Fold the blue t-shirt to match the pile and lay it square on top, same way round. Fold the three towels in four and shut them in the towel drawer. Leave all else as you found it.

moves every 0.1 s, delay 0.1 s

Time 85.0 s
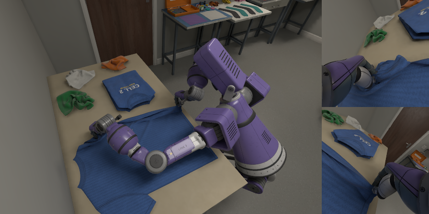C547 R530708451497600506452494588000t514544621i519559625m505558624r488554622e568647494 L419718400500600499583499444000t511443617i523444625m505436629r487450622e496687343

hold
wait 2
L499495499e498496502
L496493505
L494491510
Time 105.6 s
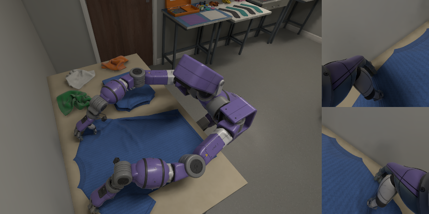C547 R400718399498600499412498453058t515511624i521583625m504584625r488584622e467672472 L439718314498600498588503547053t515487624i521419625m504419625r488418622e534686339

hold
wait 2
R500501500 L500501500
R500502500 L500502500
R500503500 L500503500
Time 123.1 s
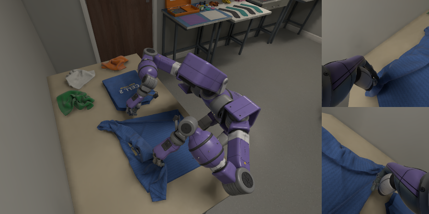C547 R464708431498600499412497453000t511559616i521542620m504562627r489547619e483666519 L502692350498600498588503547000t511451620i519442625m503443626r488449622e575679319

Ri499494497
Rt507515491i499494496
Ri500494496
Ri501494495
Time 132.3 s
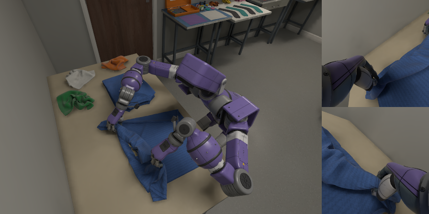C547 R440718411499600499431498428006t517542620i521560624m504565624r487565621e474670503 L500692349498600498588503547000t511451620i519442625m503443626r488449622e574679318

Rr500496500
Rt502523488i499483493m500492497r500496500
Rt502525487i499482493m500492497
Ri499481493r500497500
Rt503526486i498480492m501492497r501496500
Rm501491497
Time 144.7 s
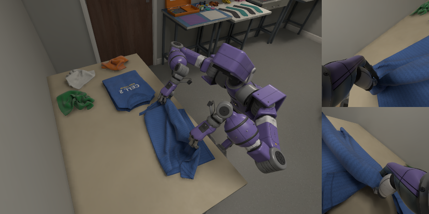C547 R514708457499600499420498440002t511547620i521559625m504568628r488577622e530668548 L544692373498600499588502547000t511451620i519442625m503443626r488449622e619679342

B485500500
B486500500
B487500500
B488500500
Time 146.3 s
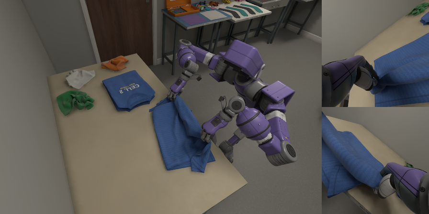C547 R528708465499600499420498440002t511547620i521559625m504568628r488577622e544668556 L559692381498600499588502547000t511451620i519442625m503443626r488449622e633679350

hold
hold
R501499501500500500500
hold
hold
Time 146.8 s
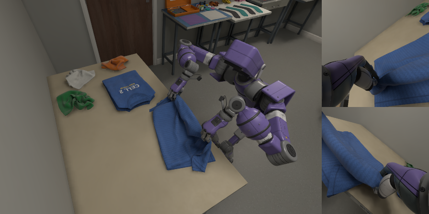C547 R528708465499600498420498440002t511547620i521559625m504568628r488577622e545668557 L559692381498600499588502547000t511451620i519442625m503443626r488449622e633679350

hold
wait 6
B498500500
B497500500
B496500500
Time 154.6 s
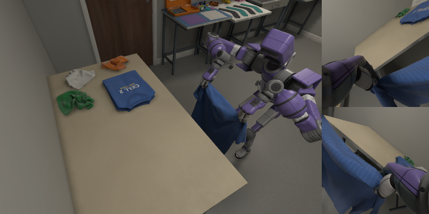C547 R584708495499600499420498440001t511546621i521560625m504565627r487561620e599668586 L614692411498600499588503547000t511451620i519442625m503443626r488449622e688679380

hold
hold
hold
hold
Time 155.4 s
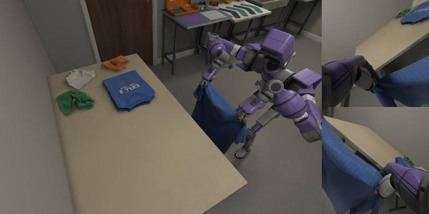C547 R582707495498600498420497440001t511546621i521560625m504565627r487561620e599668586 L613692411497600498588503547000t511451620i519442625m503443626r488449622e688679380

R484488493498501504500 L492496493498500504500
R481486492498501504500 L491496491498500504500
R480485491497501504500i499476490 L490496491498500504500
R480485491497501504500 L490495491498500504500
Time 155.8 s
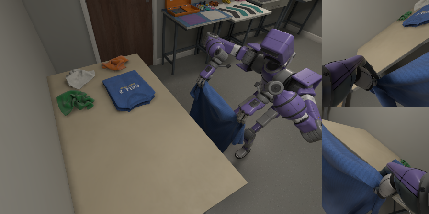C547 R575702492493600495419491442001t511546621i521560625m504565627r487561620e598667584 L610690408492600496588509547000t511451620i519442625m503443626r488449622e688680380

R480485491497501504500 L490496492497500504500
R479485491497501505500m501483492 L490496492497500505500
R480485491497501505500r501498500 L490496492498500505500
R481486491497501504500 L490495491498500505500
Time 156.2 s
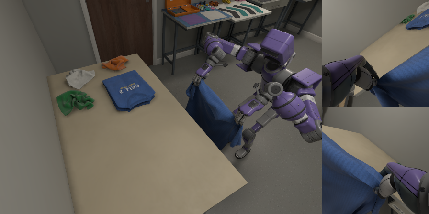C547 R566696488487599491419484444001t510546621i518560626m504564627r487560620e596666581 L605689404486599492587516547000t511451620i519442625m503443626r488449622e688680380

R480485491497501504500e497495494 L490495491498500504500
R481486491497501504500t509527485r500497499e497494493 L491496492498500504500
R483487492497501504500e497496493 L492497493498500504500
R485490494498501503500e497498493 L493497494498500503500
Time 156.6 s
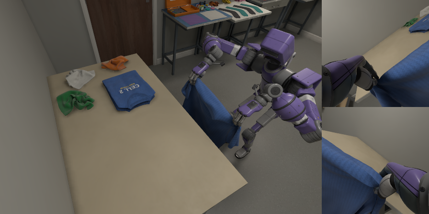C547 R558690484482598488419478445001t510546621i518560626m504564627r488560620e595664578 L601687401480597490586522546000t511451620i519442625m503443626r488449622e688680380

R488492495498501503500e498498495 L494498495499500502500
R492494497 L496498497499500502500
R496496498 L498499498
hold
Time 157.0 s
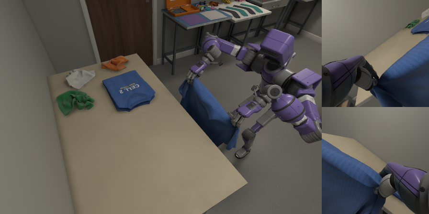C547 R554688482479597486419474447001t510546621i518560626m504564627r488559620e594663576 L599686399478597488585525546000t511451620i519442625m503443626r488449622e687681380

hold
hold
hold
hold
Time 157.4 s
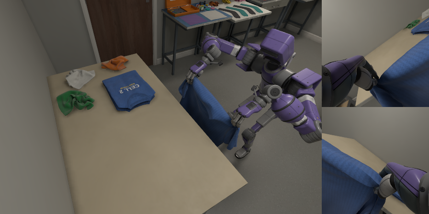C547 R554687482478597486419474447001t510546621i518560626m504564627r488559620e593663575 L598686399477597488585526546000t511451620i519442625m503443626r488449622e687681380

hold
hold
hold
hold
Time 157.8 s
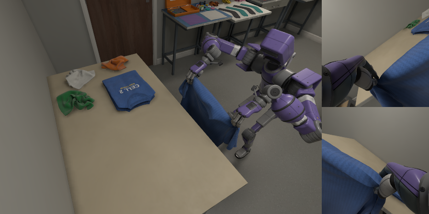C547 R554687482478597486419474447001t510546621i518560626m504564627r488559620e593663575 L598686399477597488585526546000t511451620i519442625m503443626r488449622e687681380

hold
hold
hold
hold
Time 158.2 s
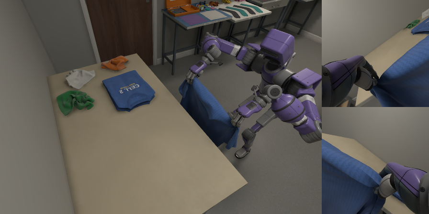C547 R554687482478597486419474447001t510546621i518560626m504564627r488559620e593663575 L598686399477597488585526546000t511451620i519442625m503443626r488449622e687681380

hold
hold
hold
hold
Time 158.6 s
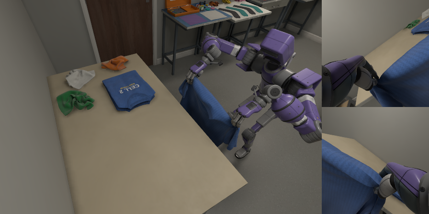C547 R554687482478597486419474447001t510546621i518560626m504564627r488559620e593663575 L598686399477597488585526546000t511451620i519442625m503443626r488449622e687681380

hold
hold
hold
hold
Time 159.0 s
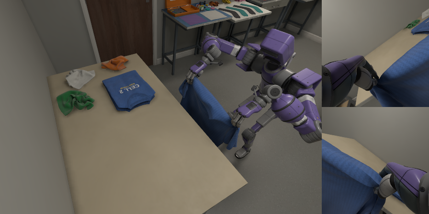C547 R554687482478597486419474447001t510546621i518560626m504564627r488559620e593663575 L598686399477597488585526546000t511451620i519442625m503443626r488449622e687681380

hold
hold
hold
hold
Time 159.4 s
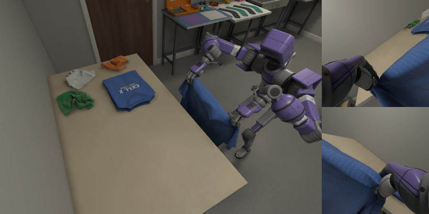C547 R554687482478597486419474447001t510546621i518560626m504564627r488559620e593663575 L598686399477597488585526546000t511451620i519442625m503443626r488449622e687681380

hold
hold
hold
hold
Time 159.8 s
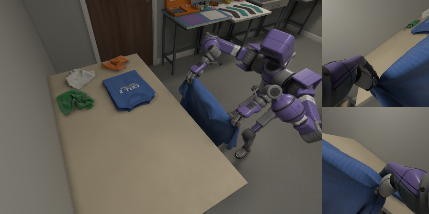C547 R554687482478597486419474447001t510546621i518560626m504564627r488559620e593663575 L598686399477597488585526546000t511451620i519442625m503443626r488449622e687681380

hold
hold
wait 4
B501500500
B502500500
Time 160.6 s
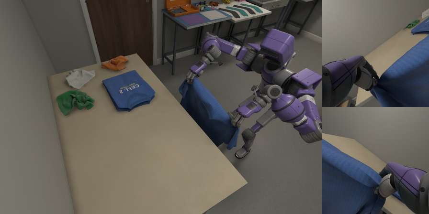C547 R554687482478597486419474447001t510546621i518560626m504564627r488559620e593663575 L598686399477597488585526546000t511451620i519442625m503443626r488449622e687681380

B503500500
B503501500
B504501500
B505501500
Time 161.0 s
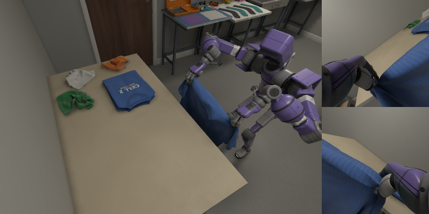C547 R553687481479597486419474447001t510546621i518560626m504564627r488559620e593663575 L597686398477597488585526546000t511451620i519442625m503443626r488449622e687681380

B506500500
B506500500
B506501500
B507501500
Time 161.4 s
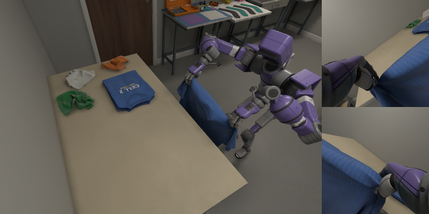C547 R551687480479597486419474447001t510546621i518560626m504564627r488559620e591663574 L595686397477597488585526546000t511451621i519442625m503443626r488449622e685681379

B508501500
B509501500
B510502500
B510502500
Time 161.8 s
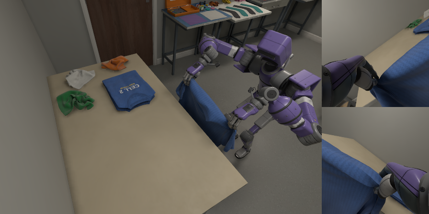C547 R548687478478597486419474447001t510546621i518560626m504564627r488559620e588663572 L593686395477597488585526546000t511451621i519442625m503443626r488449622e682681377

B511501500
B511501500
R500500501 B512501500
B513502500
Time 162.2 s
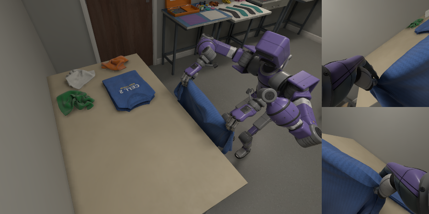C547 R545687475478597486419474447001t510546621i518560626m504564627r488559620e585663569 L590686392477597488585526546000t511451621i519442625m503443626r488449622e679681374

B514502500
B513502500
B514502500
B514502500
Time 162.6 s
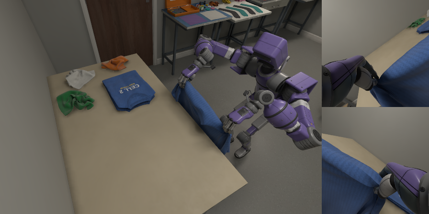C547 R540687472479597486419474447001t510546621i518560626m504564627r488559620e580663566 L585686389477597488585526546000t511451621i519442625m503443626r488449622e674681371

B515502500
B515502500
B516502500
B516502500
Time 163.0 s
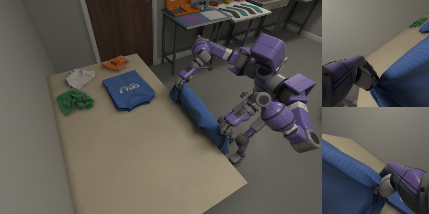C547 R536687469479597486419474447001t510546621i518560626m504564627r488559620e575663562 L580686385477597488585526546000t511451621i519442625m503443626r488449622e669681367

B517502500
B517502500
B517502500
B517502500
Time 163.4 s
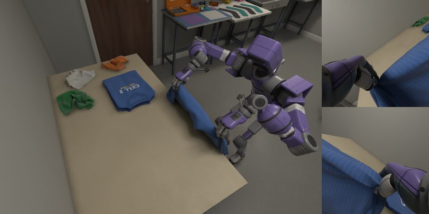C547 R529687464479597486419474447001t510546621i518560626m504564627r488559620e570663558 L574686381477597488585526546000t511451621i519442625m503443626r488449622e664681363

B518502500
B519502500
Rr500498500 B519502500
B518503500
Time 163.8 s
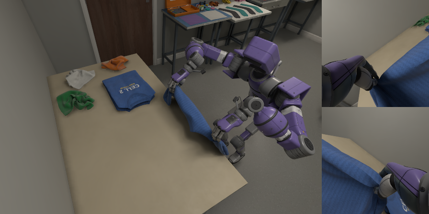C547 R523687460478597486419474447001t510546621i518560626m504564627r488559620e564663554 L568686377477597488585526546000t511451621i519442625m503443626r488449622e658681359

B518503500
Rr500497499 B518503500
B519502500
B519502499
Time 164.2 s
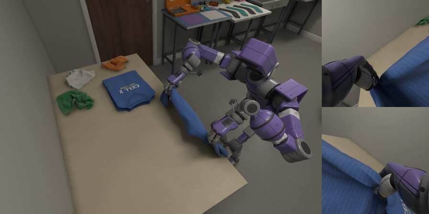C547 R517687455478597486419474447001t510546621i518560626m504564627r487557620e558663550 L562686372477597488585526546000t511451621i519442625m503443626r488449622e652681354

B519502499
B519502500
B518502501
B518503500
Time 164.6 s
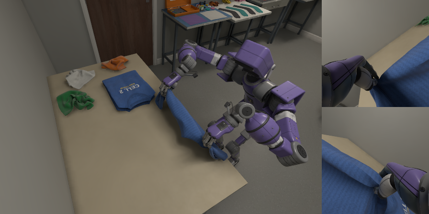C547 R511687451478597486419474447001t510546621i518560626m504564627r487557620e551663545 L555686368477597488585526546000t511451621i519442625m503443626r488449622e645681350

B518503500
B519503500
B518502500
B518502500
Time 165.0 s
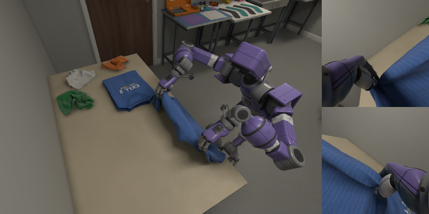C547 R505687446478597486419474447001t510546621i518560626m504564627r487557620e545663541 L549686363477597488585526546000t511451621i519442625m503443626r488449622e639681346

B517502500
B517502500
B517502500
B517502500
